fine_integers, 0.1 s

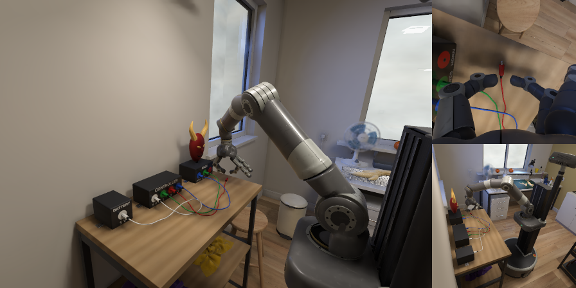R 577 -347 901, -4 -14 -99, -97 -24 7, 22, tips 0 -24 158, 30 125 157, 0 22 160, -30 125 157. Base. Camera 128 614 1342, 47 -85 -25, -87 -50 5
57650,-34695,90122,23713,-18514,772,2233,0,-2386,15775,3034,12457,15706,0,2177,16007,-3034,12461,15705,0,0,0

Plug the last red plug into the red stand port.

57644,-34681,89988,23722,-18507,792,2239,0,-2352,15781,3034,12421,15791,0,2139,15999,-3034,12471,15734,5,0,2
